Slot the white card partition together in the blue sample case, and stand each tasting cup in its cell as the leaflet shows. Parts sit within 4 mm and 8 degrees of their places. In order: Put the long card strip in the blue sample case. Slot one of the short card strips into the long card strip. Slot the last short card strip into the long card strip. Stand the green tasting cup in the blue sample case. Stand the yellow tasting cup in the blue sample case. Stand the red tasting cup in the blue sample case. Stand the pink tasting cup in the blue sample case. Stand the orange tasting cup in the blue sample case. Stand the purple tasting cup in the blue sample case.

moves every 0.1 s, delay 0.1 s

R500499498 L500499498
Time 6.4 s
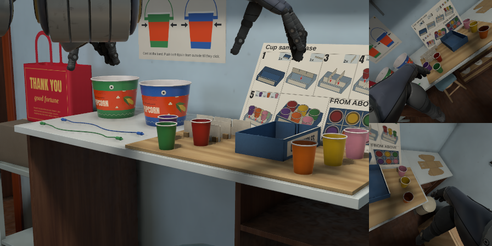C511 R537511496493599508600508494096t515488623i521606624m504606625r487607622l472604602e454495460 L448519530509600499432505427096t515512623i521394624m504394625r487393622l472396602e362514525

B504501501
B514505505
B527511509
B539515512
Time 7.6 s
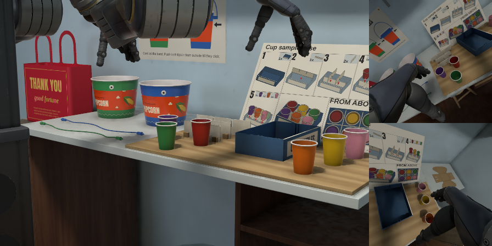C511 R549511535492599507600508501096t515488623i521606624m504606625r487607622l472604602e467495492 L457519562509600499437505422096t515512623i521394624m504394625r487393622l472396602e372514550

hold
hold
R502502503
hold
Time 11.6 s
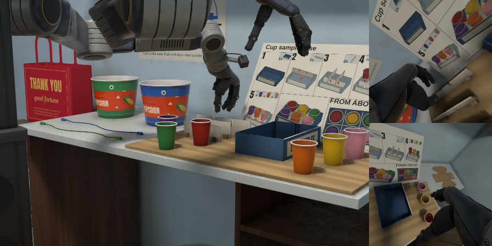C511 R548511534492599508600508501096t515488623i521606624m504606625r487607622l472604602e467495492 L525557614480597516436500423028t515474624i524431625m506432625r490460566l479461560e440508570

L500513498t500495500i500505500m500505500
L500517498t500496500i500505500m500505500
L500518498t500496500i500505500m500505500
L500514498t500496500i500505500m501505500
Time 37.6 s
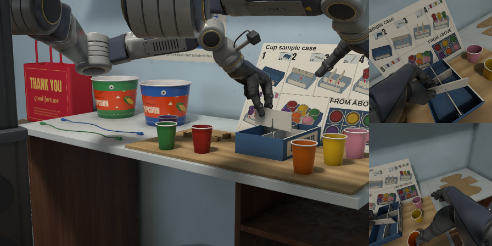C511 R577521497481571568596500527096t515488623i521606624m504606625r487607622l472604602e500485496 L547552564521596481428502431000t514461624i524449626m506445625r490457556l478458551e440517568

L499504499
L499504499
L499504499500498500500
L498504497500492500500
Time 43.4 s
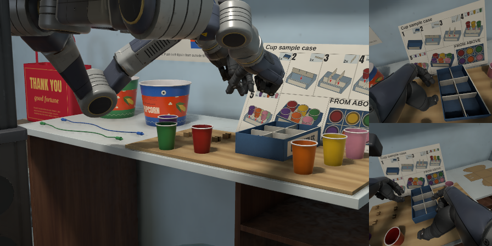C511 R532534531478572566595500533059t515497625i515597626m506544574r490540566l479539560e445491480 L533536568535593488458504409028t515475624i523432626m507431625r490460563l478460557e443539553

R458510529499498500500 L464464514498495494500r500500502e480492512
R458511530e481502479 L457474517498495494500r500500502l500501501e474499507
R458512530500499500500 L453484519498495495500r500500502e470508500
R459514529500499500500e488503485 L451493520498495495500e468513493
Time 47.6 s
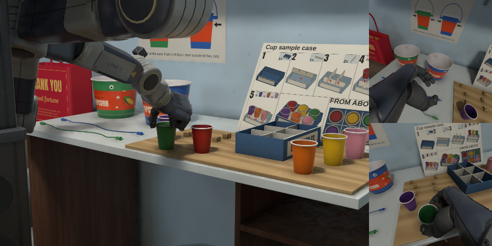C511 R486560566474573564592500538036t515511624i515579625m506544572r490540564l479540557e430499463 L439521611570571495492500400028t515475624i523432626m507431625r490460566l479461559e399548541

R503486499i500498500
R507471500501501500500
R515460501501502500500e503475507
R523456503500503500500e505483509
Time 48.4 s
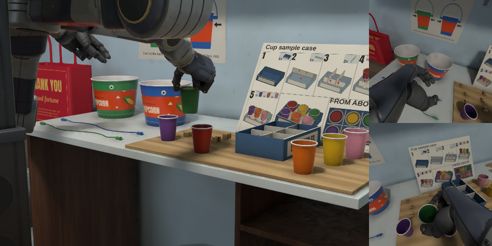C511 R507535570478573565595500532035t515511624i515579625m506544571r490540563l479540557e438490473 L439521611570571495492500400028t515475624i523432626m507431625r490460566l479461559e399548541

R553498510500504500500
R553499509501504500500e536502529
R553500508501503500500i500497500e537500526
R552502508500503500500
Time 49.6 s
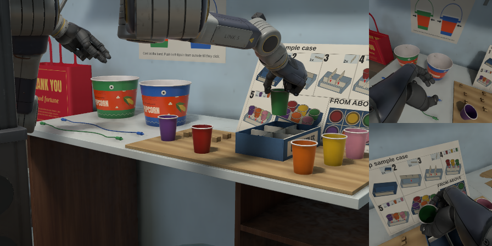C511 R561541580486572568598500520035t515511624i515579625m506544572r490540564l479540558e479496495 L439521611570571495492500400028t515475624i523432626m507431625r490460566l479461559e399548541

R499498498500500500500
Rm500500501
hold
R500501498
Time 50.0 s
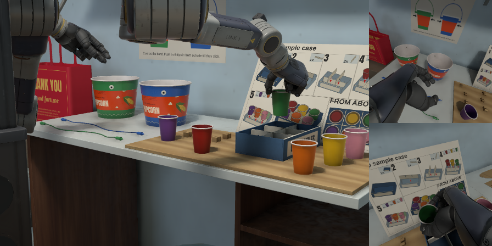C511 R561541580486572568598500520035t515511624i515578625m506544573r490540564l478540558e479496495 L439521611570571495492500400028t515475624i523432626m507431625r490460566l479461559e399548541

R500510499
R500519499500501500500
R501523498
R500524498
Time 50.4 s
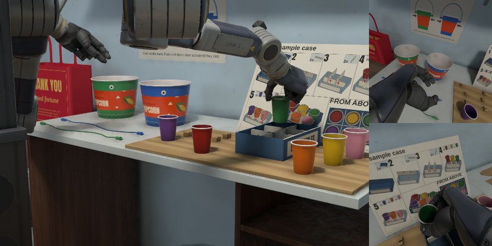C511 R561548580487573567598500519035t515511624i515578625m506544573r490540564l478540558e480500495 L439521611570571495492500400028t515475624i523432626m507431625r490460566l479461559e399548541

R500524498
R500522498e505510499
R500516498
R499511498
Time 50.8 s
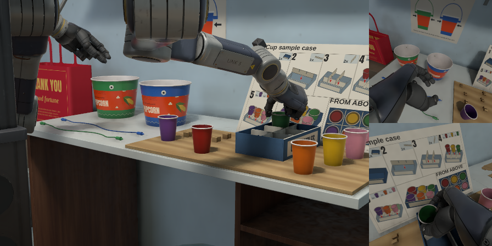C511 R561557580487573568598500519035t515511624i515578625m506544573r490540564l478540558e481505494 L439521611570571495492500400028t515475624i523432626m507431625r490460566l479461559e399548542

R500505498
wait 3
Ri500499500
Rt499500500i500499500
Rt500498500i500502500
Rt500497500i500503500
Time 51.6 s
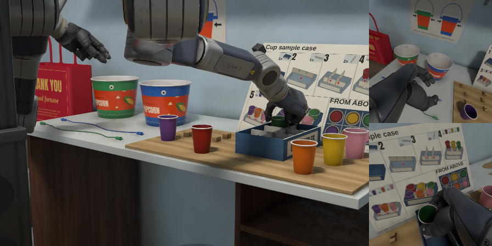C511 R561559580487573568598500519037t515510624i515580625m506544573r490540564l478540558e481506494 L439521611570571495492500400028t515475624i523432626m507431625r490460566l479461559e399548542

Rt500496500i500505500
Rt500492500i500510500
Rt500486500i500516500m500500501r500500501l500500501
Rt500490500
Rr500500501
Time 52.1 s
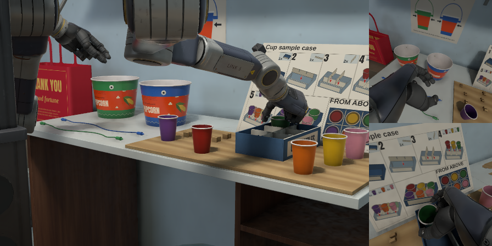C511 R561559580487573568598500519058t515497624i515596626m506544574r490540565l478540559e481506494 L439521611570571495492500400028t515475624i523432626m507431625r490460566l479461559e399548542

Rr500500501l501499501
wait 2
R500493498
R500482497
R503476489500501500500
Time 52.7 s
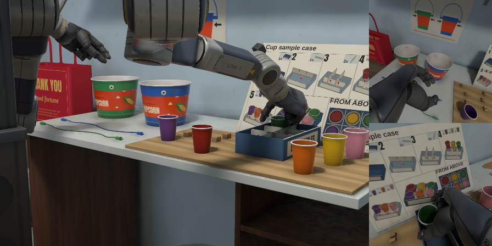C511 R561557580487573568598500519059t515496624i515597625m506544574r490540566l479539560e481504494 L439521611570571495492500400028t515475624i523432626m507431625r490460566l479461559e399548542

R509477474500504500500
R514482462500506500500e488491499
R517486456500507500500e488493498
R517491453500507500500e491498498
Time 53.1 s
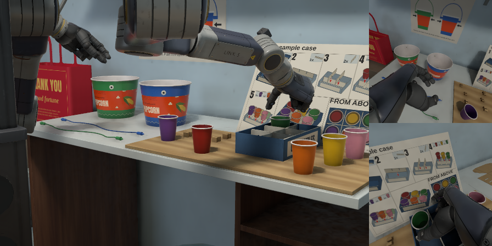C511 R566548568492573568599500513059t515496624i515597625m506544574r490540566l479539560e475500494 L439521611570571495492500400028t515475624i523432626m507431625r490460566l479461559e399548541

R517495453500507500500e493502498
R518499453500507500500e498504499
R518502453500507500500
R518505453500507500500
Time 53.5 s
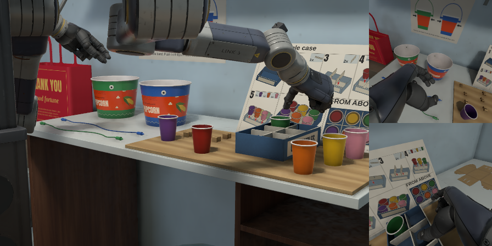C511 R574546548499573569600500502059t515496624i515597625m506544574r490540566l479539560e473502493 L439521611570571495492500400028t515475624i523432626m507431625r490460566l479461559e399548542

R517508454500506500500
R515508461500506500500
R511506470500505500500
R507504481
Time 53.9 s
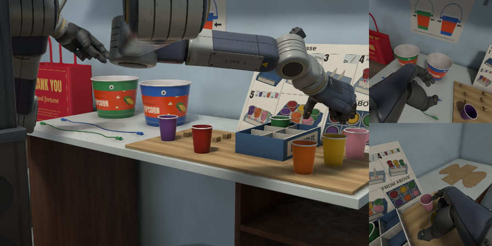C511 R581550530506573569600499492059t515496624i515597625m506544574r490540566l479539560e474508492 L439521611570571495492500400028t515475624i523432626m507431625r490460566l479461559e399548542

hold
hold
hold
hold
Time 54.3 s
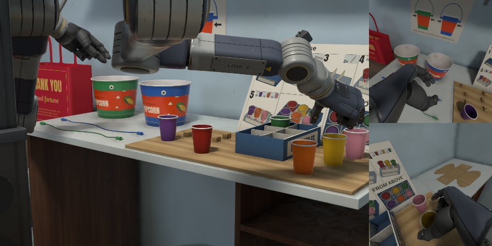C511 R582550527506573568600499491059t515496624i515597625m506544574r490540566l479539560e475509492 L439521611570571495492500400028t515475624i523432626m507431625r490460566l479461559e399548542

R500505498t500505500i500496500
R500511498500501501500t500513500i500488500
R500515498i500488500e501505499
R499517498500500500500t500511500i500489500e501508498
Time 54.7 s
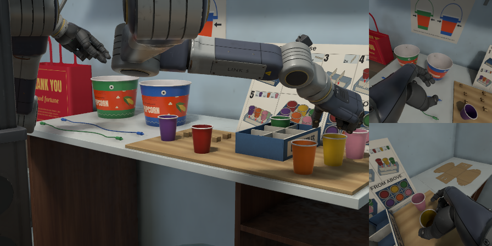C511 R582554527506573568600500490047t515505624i515589626m506544574r490540566l479539560e475511492 L439521611570571495492500400028t515475624i523432626m507431625r490460566l479461559e399548542

R500515498t500502500i500498500r500500499l500500499
R499510499t500502500i500499500m500500499r500500498l500500498
R500505499t500499500i500499500m500500501r499500500l500501500
R500501499t500501500i500497500m500500499r500500499l500501500
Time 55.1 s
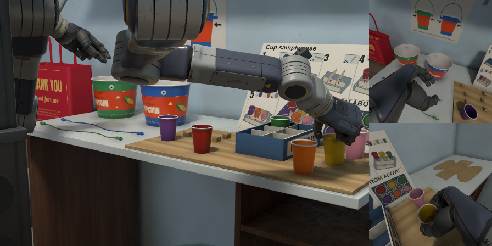C511 R582560527506573568600500491038t515510624i515583625m506544574r490540565l479539559e475514491 L439521611570571495492500400028t515475624i523432626m507431625r490460566l479461559e399548542

Rm500500499l500500499
Ri500499500m499500500r500500501l500499500
Rt500502500i500498500m500499500r500501500
Rm500500499r500500499l501500500
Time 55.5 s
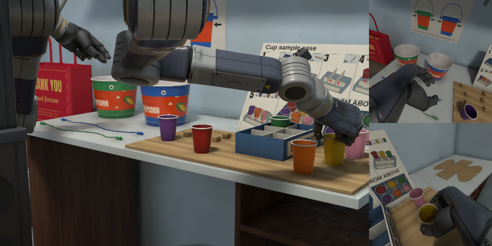C511 R582560527506573568600500491036t515511624i515581626m506543573r490540565l478539559e476514491 L439521611570571495492500400028t515475624i523432626m507431625r490460566l479461559e399548542

R499497499l501501499
R497487503500499500500t500502500i500498500r500500499
R492476509500498500500m500500499l500500499
R484469518500496500500t501503500
R477467528500494500500r500500499
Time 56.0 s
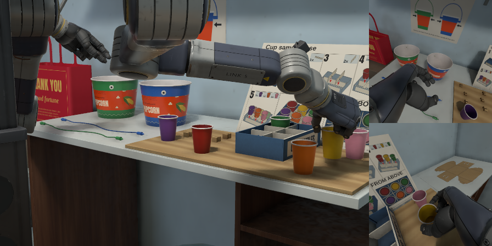C511 R579553530505573568600500493036t514511624i515581626m506544572r490540564l479539558e473508492 L439521611570571495492500400028t515475624i523432626m507431625r490460566l479461559e399548542

R473469534500494500500e485468501
R471474537500493500500t500502500i500498500e485472499
R470483539500493500500
R469492540500494500500
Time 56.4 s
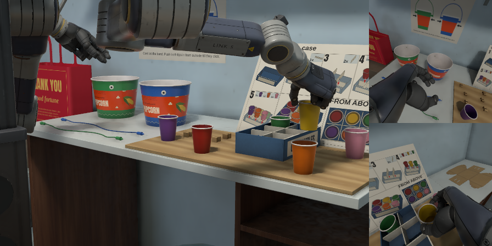C511 R567540546498573568600500503035t515512624i515581626m506544572r490540563l479539557e466497491 L439521611570571495492500400028t515475624i523432626m507431625r490460566l479461559e399548541

R469499539500494500500
R472502535500494500500i501497500e494494498
R477503527501495500500
R484502520501497500500
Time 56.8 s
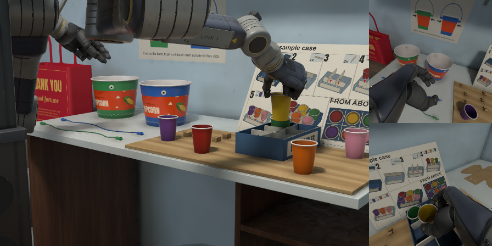C511 R554540563492573568599500512035t515512624i515580626m506544572r490540563l479539557e463495490 L439521611570571495492500400028t515475624i523432626m507431625r490460566l479461559e399549542

R491502510t500503500
hold
hold
hold
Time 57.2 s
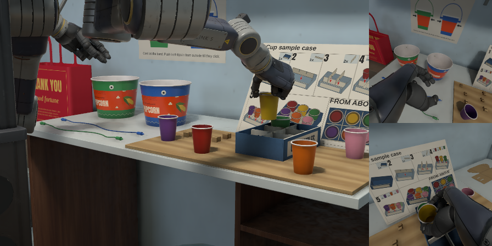C511 R551541568491573568599500513034t515512624i516580626m506544572r490540563l479539557e462495490 L439521611570571495492500400028t515475624i523432626m507431625r490460566l479461559e399548542

Rt500502500i500499500
R500501498t500501500
R500509498500499500500r500500501
R499519498m500500501
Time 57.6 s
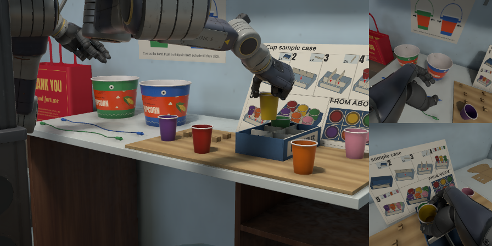C511 R551541568491573568599500513034t515512625i515580626m506544572r490540563l479539557e462495490 L439521611570571495492500400028t515475624i523432626m507431625r490460566l479461559e399548542

R499523498l500500501
R499524498
R500523498
R500522498
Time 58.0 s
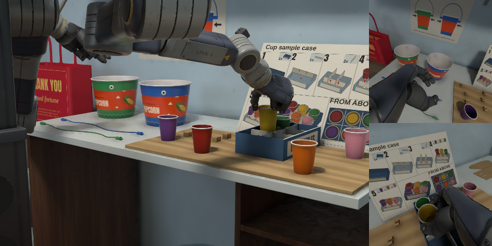C511 R551551568490573568599500514034t515512625i515580626m506544572r490540564l479539558e463502490 L439521611570571495492500400028t515475624i523432626m507431625r490460566l479461559e399548542

R500516498
R500510498e502503500
R500505498
hold
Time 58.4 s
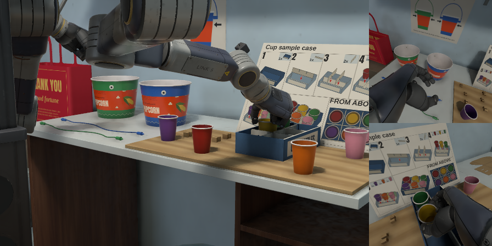C511 R551559567490573568599500514034t515512625i515580626m506544572r490540564l478539558e464506489 L439521611570571495492500400028t515475624i523432626m507431625r490460566l479461559e399548542

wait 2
Ri500499500
R500499499t501500500i500499500
Rt500498500i500502500
Rt500497500i500503500
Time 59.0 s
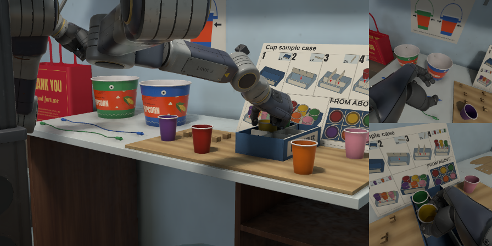C511 R551559567490573568599500514035t515512625i515580626m506544572r490540564l478539558e464506489 L439521611570571495492500400028t515475624i523432626m507431625r490460566l479461559e399548542

Rt500496500i500505500
Rt500491500i500509500r500500501
Rt500486500i500515500m500500501l500500501
Rt500489500r500500501
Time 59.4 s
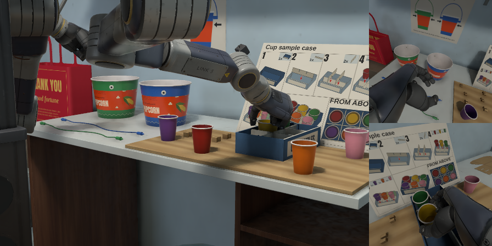C511 R551559567490573568599500514045t515505625i515588626m506544572r490540565l478539558e464506489 L439521611570571495492500400028t515475624i523432626m507431625r490460566l479461559e399548542

Rm500500501r500500501
Rm500500501
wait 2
R500493498
R499483498
